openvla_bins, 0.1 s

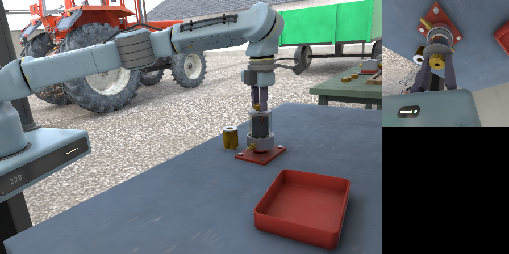R 181 -54 742, 8 95 30, 29 26 -92, 29. Base. Camera 324, -9 -95 -30

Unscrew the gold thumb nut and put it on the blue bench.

128 128 128 128 124 127 1 128 128 128
